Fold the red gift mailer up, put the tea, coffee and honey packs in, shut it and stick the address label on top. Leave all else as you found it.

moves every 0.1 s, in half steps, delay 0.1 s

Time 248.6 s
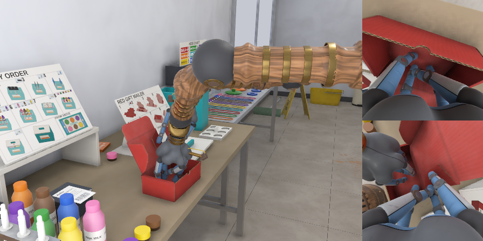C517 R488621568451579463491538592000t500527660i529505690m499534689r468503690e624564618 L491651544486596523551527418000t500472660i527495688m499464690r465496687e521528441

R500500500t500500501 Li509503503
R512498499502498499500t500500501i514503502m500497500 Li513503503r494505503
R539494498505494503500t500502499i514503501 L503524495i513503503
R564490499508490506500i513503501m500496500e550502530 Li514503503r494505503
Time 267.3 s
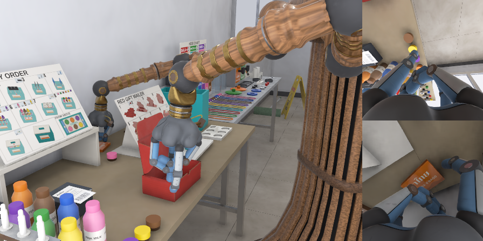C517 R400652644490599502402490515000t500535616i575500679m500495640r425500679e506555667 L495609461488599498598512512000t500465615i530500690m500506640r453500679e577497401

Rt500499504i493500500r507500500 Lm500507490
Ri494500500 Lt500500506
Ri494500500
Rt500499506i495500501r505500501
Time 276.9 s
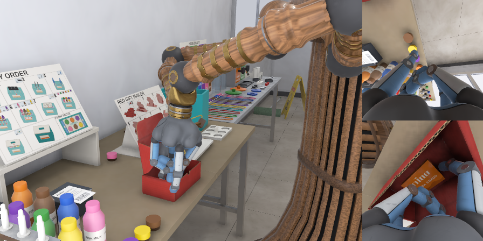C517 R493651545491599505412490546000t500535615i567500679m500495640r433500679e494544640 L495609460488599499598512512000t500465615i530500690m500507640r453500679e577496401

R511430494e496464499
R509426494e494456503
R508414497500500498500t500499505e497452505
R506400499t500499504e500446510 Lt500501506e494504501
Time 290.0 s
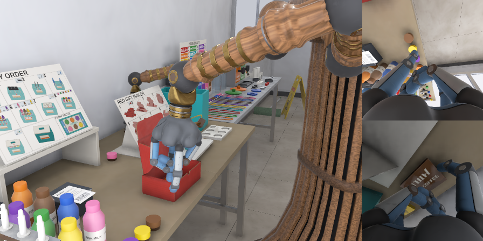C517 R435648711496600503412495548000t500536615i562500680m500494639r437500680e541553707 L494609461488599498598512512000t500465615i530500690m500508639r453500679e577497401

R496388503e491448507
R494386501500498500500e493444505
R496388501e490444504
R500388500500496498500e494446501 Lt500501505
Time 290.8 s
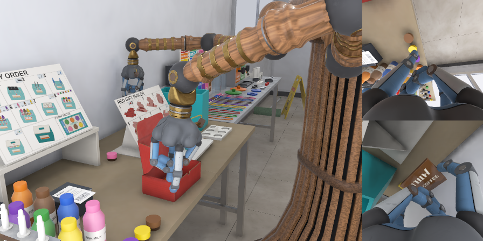C517 R434600712495600503411494544000t500536615i562500680m500494640r437500680e543528711 L495608461488599498598512512000t500465615i530500690m500507639r453500679e577496401

R518394487500496498500e500450498 Lt500500507
R540412471500494498500e520456509
R562432454500494500500e542468522
R580460443498496500500e559482529
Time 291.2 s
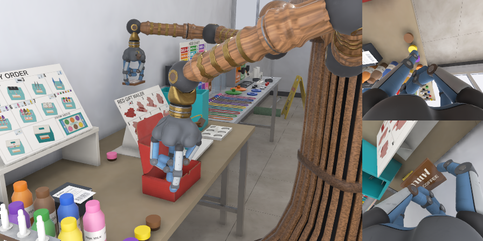C517 R440580708495600503409495541000t500536615i562500680m500494639r437500680e550518715 L494609461488599498598512512000t500465615i530500690m500507639r453500679e577497401

R587480438498496498500 Lt500501505
R588496431498496498500
R581500424498496498500
R570500414e528496510
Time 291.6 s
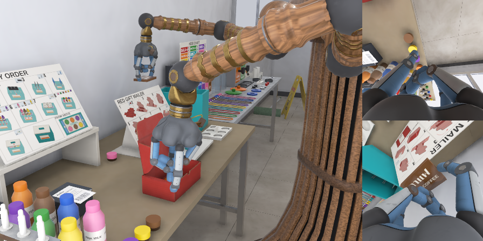C517 R458576694495600503408494538000t500536615i562500680m500494640r437500680e563518721 L495608461488599498598512512000t500465615i530500690m500507639r453500679e577497401

R556500404 Lt500501506
R542500396498502498500 Lt500500507
R530500392e470496489
R523500389498502498500e459494484
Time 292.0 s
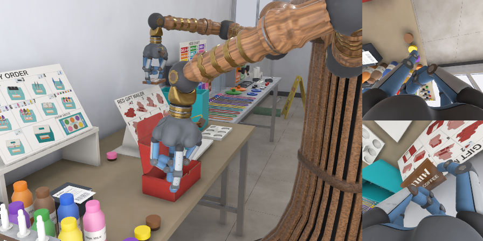C517 R469576673495600503408494538000t500536615i562500680m500494639r437500680e563516721 L495608461488599498598512512000t500465615i530500690m500508639r453500679e577497401

R523500387498504498500e450496479
R523500389e448492476 Lt500501505
R523500391498502500500
R523500391498502500500
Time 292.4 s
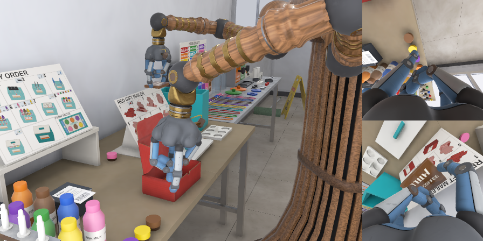C517 R474576650495600503409495540000t500536615i562500680m500494640r437500680e554514716 L494609461488599498598512512000t500465615i530500690m500507639r453500679e577497401

R523500391498502500500e436494464
R523500391498502498500e433488458 Lt500501506
R523500391498502498500e430488452 Lt500500507
R521498391498502500500
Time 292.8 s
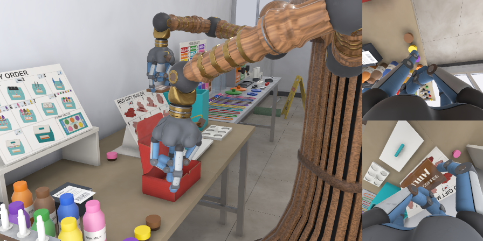C517 R478577626496600503410495542000t500536615i562500680m500494639r437500680e540511708 L495609461488599498598512512000t500465614i530500690m500508639r453500679e577497401

R522498393498504500500
R524500393 Lt500501507
R524500393500502500500e426488431 Lt500501505
R524500393500502500500e430484426
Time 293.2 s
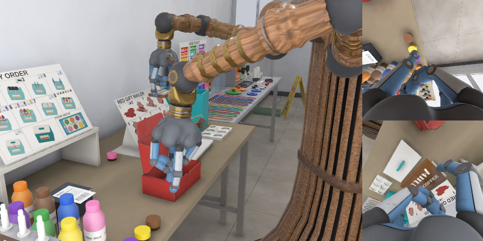C517 R483577602496600503411495544000t500536615i562500680m500494640r437500680e524509694 L495609461488599498598512512000t500465615i530500690m500507639r453500679e577497401

R524500393498502500500e433490423
R524502395498502500500e434496417
R524506395498502500500e438496413 Lt500501506
R524514395 Lt500500507
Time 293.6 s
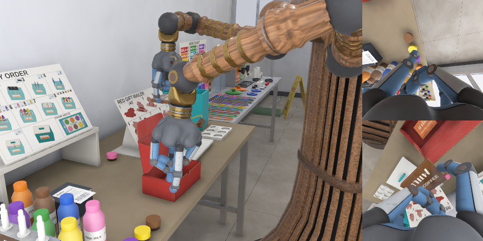C517 R488578579496600503411495546000t500536615i562500680m500494640r437500680e510506676 L495609461488599498598512512000t500465614i530500690m500508639r453500679e577496401

R524520397498502500500
R525530401
R528540407e455522410
R523556417e463528417 Lt500501505
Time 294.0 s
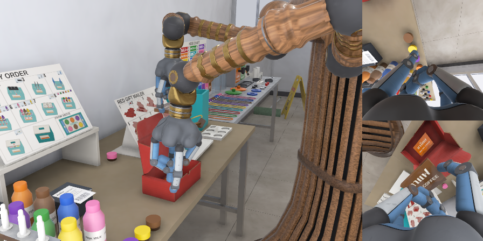C517 R493584556496600503412495547000t500536615i562500680m500494639r437500680e499509655 L495609460488599498598512512000t500465615i530500690m500507639r453500679e577496401

R520570432e470538428
R512588460e479556457
R503602483e487564480
R498608500e493564491 Lt500501506
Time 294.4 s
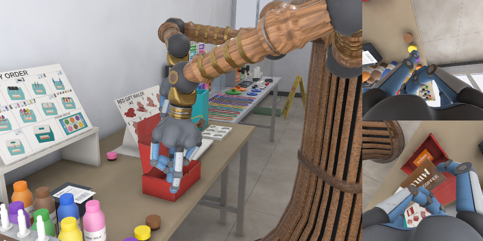C517 R496601543496600503412495547000t500536615i562500680m500494640r437500680e494519644 L495609460488599499598512512000t500465615i530500690m500507639r453500679e577496401

R499606506e496564499 Lt500500507
R499594506e497558496
R499580504
R499558504 Lt500501507
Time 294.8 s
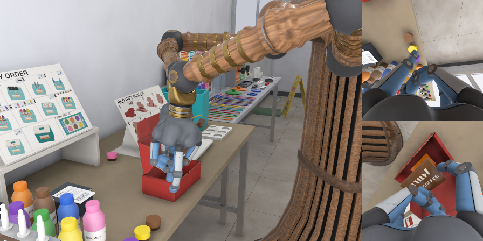C517 R495623543496600503412495547000t500536615i562500680m500494639r437500680e493532643 L495609461488599499598512512000t500465615i530500690m500507639r453500679e578497401

R501532504 Lt500501505
R503514504
hold
hold
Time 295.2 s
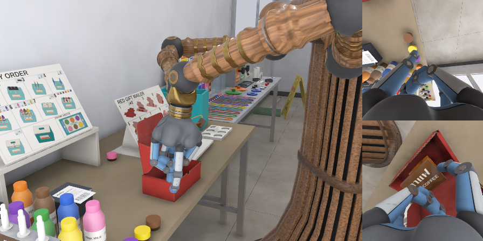C517 R495630544496600503412495547000t500536615i562500680m500494640r437500680e494535643 L495609460488599499598512512000t500465615i530500690m500507639r453500679e578497401

Lt500501506
Lt500500507
hold
R501500504
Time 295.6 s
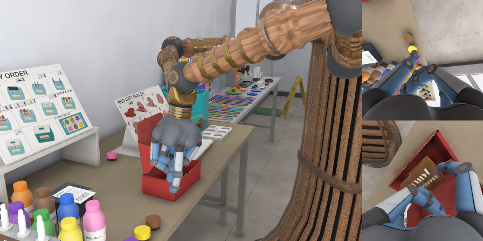C517 R495630544496600503412495547000t500536615i562500680m500494639r437500680e494535643 L495609460488599499598512512000t500465615i530500690m500508639r453500679e578497401

R501500506 Lt500501507
Lt500501505
hold
hold
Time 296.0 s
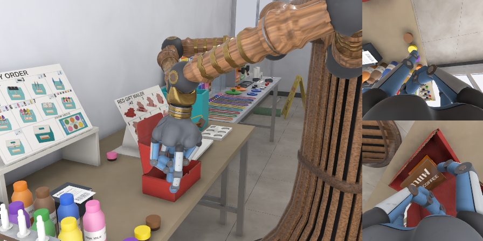C517 R495630544496600503412495547000t500536615i562500680m500494640r437500680e494535643 L495609460488599499598512512000t500465615i530500690m500507639r453500679e578497401

R497530505
R493560507e502532498 Lt500501506
R493572507e503540491 Lt500500507
R493566507e503538493
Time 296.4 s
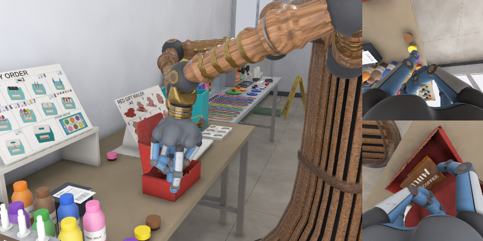C517 R494638545496600503412495547000t500536615i562500680m500494640r437500680e494540643 L495608460488599499598512512000t500465614i530500690m500508639r453500679e577496401

R497552505
R500530502 Lt500501507
R502514502 Lt500501505
hold
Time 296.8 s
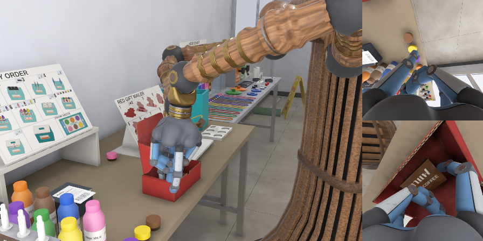C517 R493649545496600503412495547000t500536615i562500680m500494639r437500680e495545642 L495609460488599499598512512000t500465615i530500690m500507640r453500679e577496401

hold
Rt500499505i507500500r493500500
Rt500499507 Lt500501506
Ri508500500r492500500 Lt500500507
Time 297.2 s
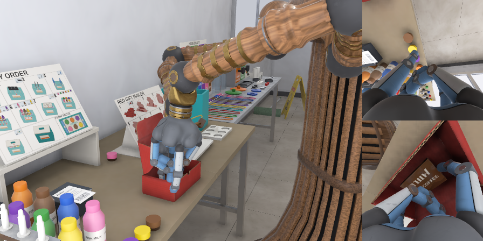C517 R493649545496600503412495547000t500536615i565500680m500494640r435500680e495545642 L495609460488599499598512512000t500465614i530500690m500508639r453500679e577497401

Ri504500500
Rt500498507i501500499r499500499
Rt500498506 Lt500501507
Rt500499505 Lt500501505
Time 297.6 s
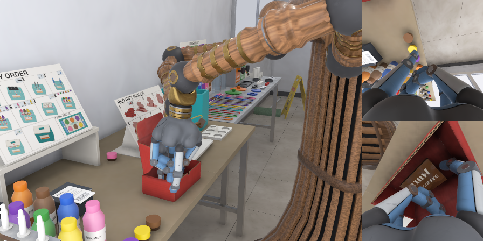C517 R493649545496600503412495547000t500536615i570500680m500494639r430500680e495545642 L495609460488599499598512512000t500465615i530500690m500507640r453500679e577497401

Rt500499505m500496495r500500499
Rt500499507
hold
Lt500501506
Lt500500507
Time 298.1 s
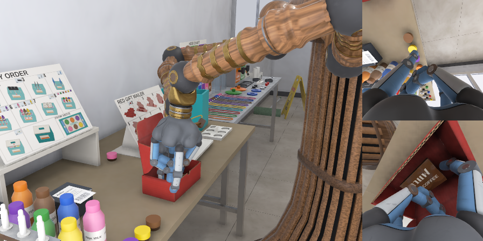C517 R493649545496600503412495547000t500536615i569500679m500494639r430500679e495545642 L495609460488599499598512512000t500465614i530500690m500508639r453500679e577497401

R502494502t500498505
R506470499t500499505
R510444498t500499505e496468499 Lt500501507
R512430496t500499507e495460497 Lt500501505
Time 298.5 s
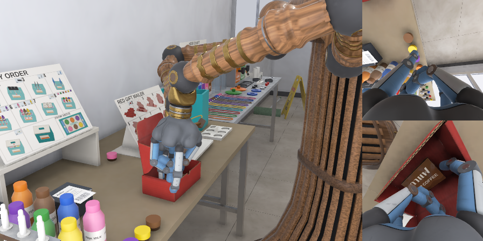C517 R494643545495600502412495547000t500536615i569500679m500494640r430500679e494542643 L495609460488599499598512512000t500465615i530500690m500507640r453500679e577497401

R512422496e496456501
R508410499e497448505
R506398499e498442502
R504392499502500500500t500499505 Lt500501506
